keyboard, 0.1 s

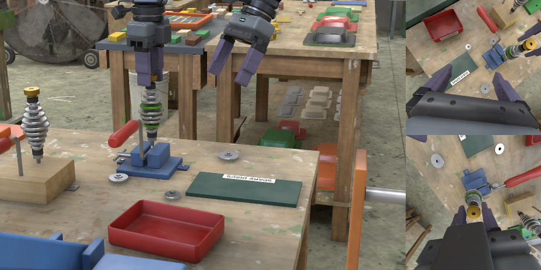R -113 310 1262, 0 100 0, -46 0 -89, 38. L 51 286 1195, -43 87 -25, -50 0 87, 94. Base. Camera 513, 0 33 94, 100 0 0

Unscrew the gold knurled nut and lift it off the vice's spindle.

R> x38
